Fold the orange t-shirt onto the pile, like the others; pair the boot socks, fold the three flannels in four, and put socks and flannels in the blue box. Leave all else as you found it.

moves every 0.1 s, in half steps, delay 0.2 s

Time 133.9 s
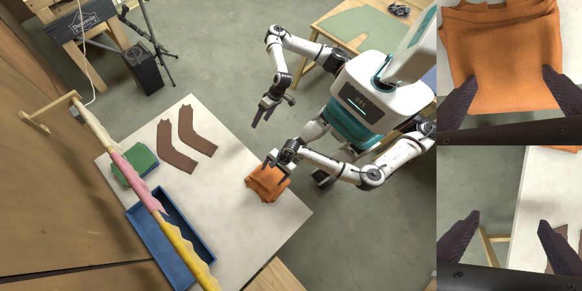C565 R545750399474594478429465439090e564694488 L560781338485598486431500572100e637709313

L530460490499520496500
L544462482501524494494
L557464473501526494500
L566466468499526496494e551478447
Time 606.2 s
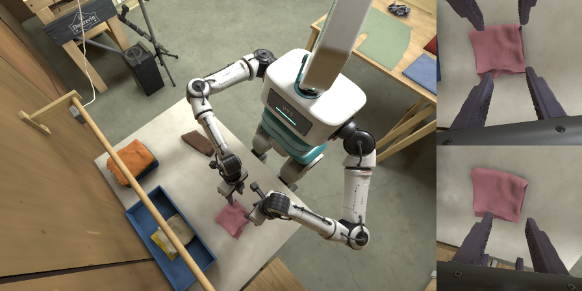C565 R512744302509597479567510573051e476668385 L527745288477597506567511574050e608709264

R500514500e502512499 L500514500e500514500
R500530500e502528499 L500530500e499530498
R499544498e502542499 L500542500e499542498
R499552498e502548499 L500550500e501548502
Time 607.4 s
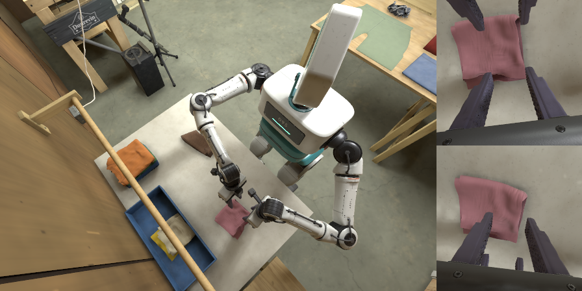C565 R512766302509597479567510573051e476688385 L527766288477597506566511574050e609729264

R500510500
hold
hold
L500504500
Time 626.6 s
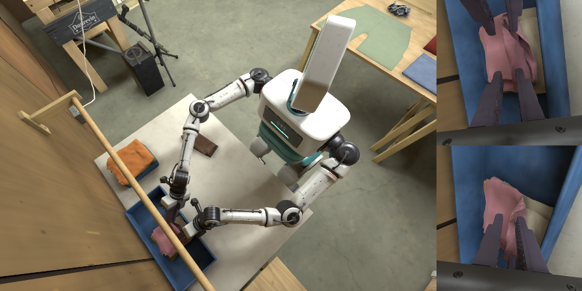C565 R436769280470578446561559552021e473705389 L448769265442578478561560552020e562727283

R510484507 L510484507
R510482507 L510482507
R510480510 L512482509
R513478510e494478512 L513480510
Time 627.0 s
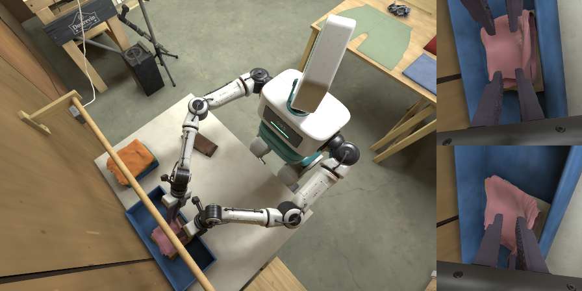C565 R437767281470578446561560552021e472703391 L450767266441578478561560552020e563727282

R513476510e494478509 L513478510
R514474512e494478512 L514474512
R515476514 L514474515
R513478510 L511478512
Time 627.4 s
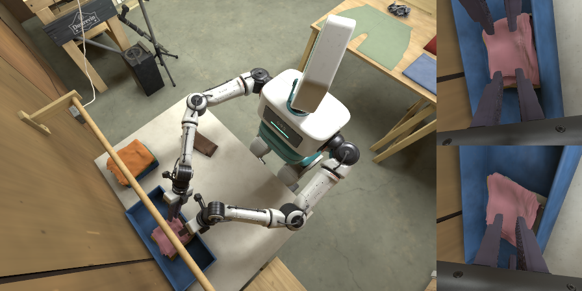C565 R440762283470578446561560552021e471699394 L452762268441578478561560552020e565727280

R509482508 L510484507
R510482507 L510484507
R510484507 L510482510
R508486507 L508484507
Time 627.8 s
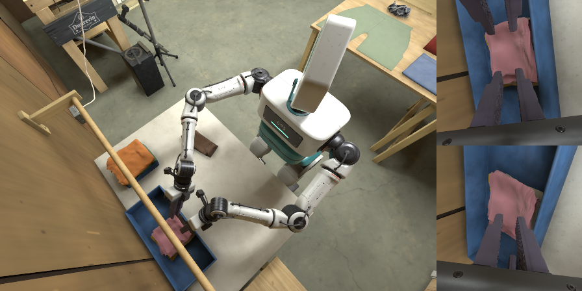C565 R442757285470578446561560552021e470695397 L455757271441578478561560552020e566726278

R504490505 L504490505
hold
hold
L500500500
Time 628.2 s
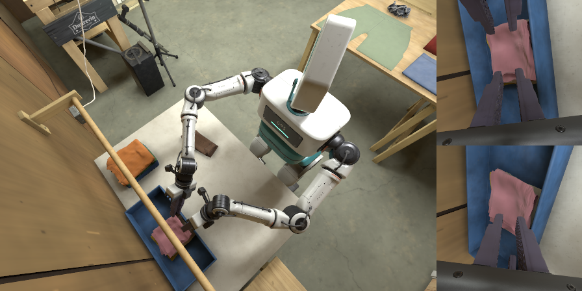C565 R444754287470578446561560552021e469693398 L457754272442578478561560552020e567725278

R502500499
R501500502
R503494510503498500500 L507498500
R502486523506494501503 L514494499500502500505
R505472544511490502500 L524488499
R509464563517486502506 L533484498503502500509
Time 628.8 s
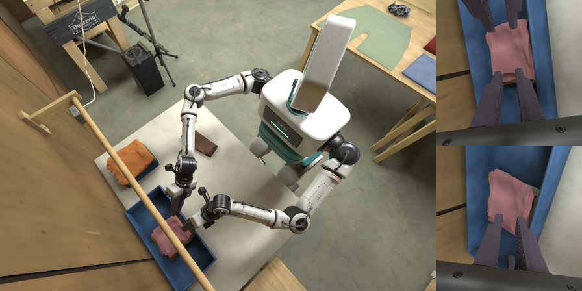C565 R445753288470579446561559553021e469693399 L458753273442578478561560552020e567725277

R508460571517484502500 L539480499504504502500
R508466574517484502508 L542482499504504502504
R508474574518484501500e496472548 L540484500
R507480572518482501500 L540482500503502500504
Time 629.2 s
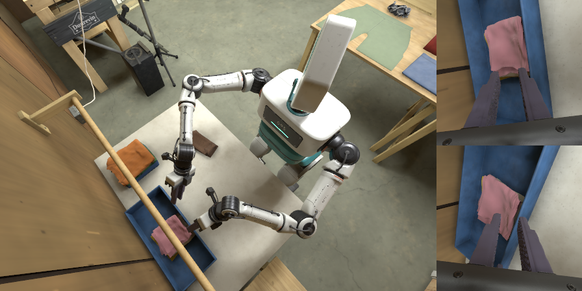C565 R446746300474583451554554564027e467688408 L464750272440578481561560552029e573726273

R505488574517478502500 L540484500503504500500
R503496575514476502505 L540486500503504500504
R501502579513472500500 L540486503504504502500
R501504579511468502503 L540486503504502502504
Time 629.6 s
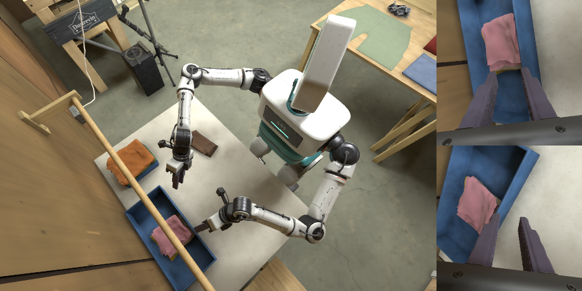C565 R448741316478589459543547578029e466684419 L473746272439578484562559552037e580727269

R500508580511468502500 L540488503503502500500
R498510581510468500503e503508565 L538490504503504500504
R497510580510466500500 L540492503503504500500
R498512581510466500503 L541492505503502500504
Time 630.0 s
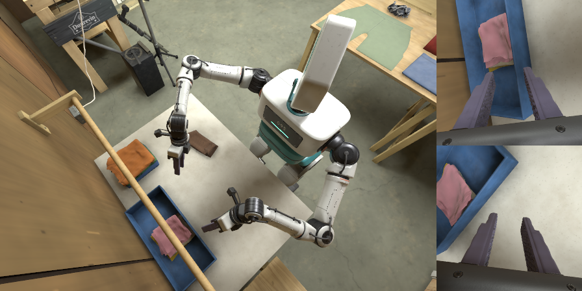C565 R448742336487592463520539590040e465686434 L483743273437577487562559552049e588728266

R498514581510468500500 L539492506504504502500
R497516580511468502500 L539494506504504502504
R499516578511466502500 L540494507502504503500
R499518578511466502505 L540496507502506503505
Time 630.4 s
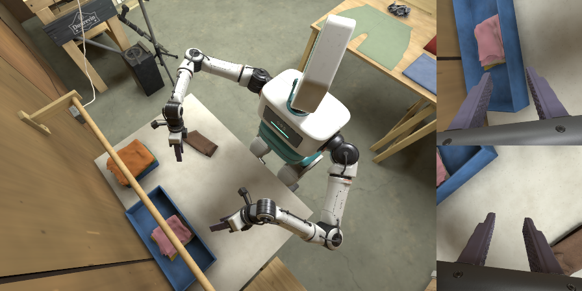C565 R447745354495594467497533594043e466689447 L492741274436576491563559551057e596729263

R499518576510468500500 L540496507504506502500
R502520573510468500503 L540496507504506502505
R503522570510468503500 L540496510504506502500
R504524569508472504500e519508538 L541496512504506502504
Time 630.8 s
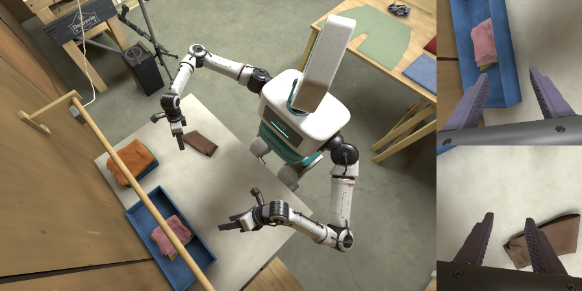C565 R447749371502596474473526593051e469693458 L501740276434575495563559550067e605730262

R505532566507476502500 L541496512502506503500
R505540564505478504503 L541496512502506503505
R507548562506480505500 L541498512504506502500
R507550560506480505500 L540498510504506502503e557488500
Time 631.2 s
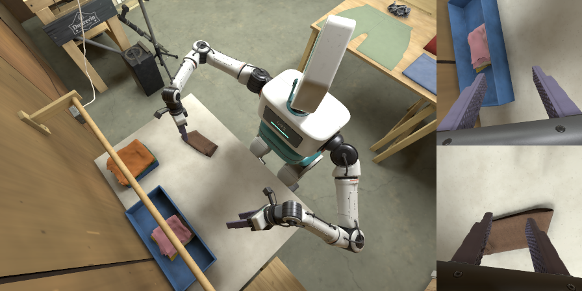C565 R448754384504598479455521587051e474696467 L509739278432573499564560549071e616730261

R508550554505482504500 L537498510504506502500
R506546545504484502500 L533500511504504502500
R505534531504490502500 L522500509
R502518519501494502500 L512500503501502502500
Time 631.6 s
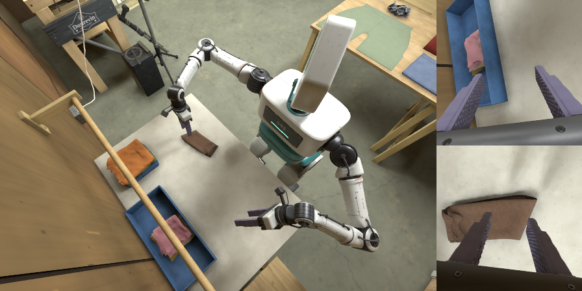C565 R449765397504599483442516580054e479700476 L518738280431572503564560548079e627728261

R502508509 L506500501
hold
hold
hold
